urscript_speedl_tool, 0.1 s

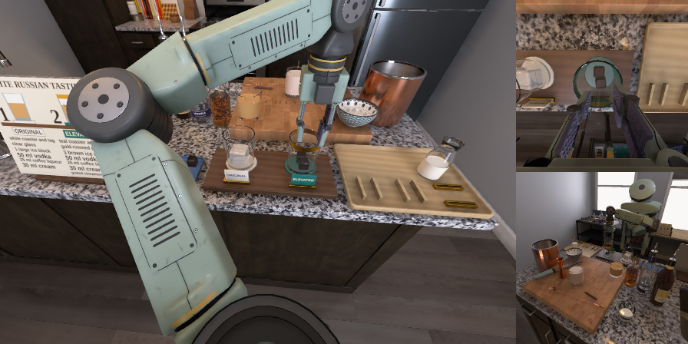R 127 287 416, 0 100 0, 100 0 -9, 36. Base. Head 5 45. Camera 427, 0 71 71, 100 0 0

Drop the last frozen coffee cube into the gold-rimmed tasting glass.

speedl(in_tool([0.000, 0.000, -0.045, -0.17, 0.10, 0.00]), a=5)
rq_move(178)
set_base([0.000, 0.000, 0.00])
set_head([0.00, 0.00])
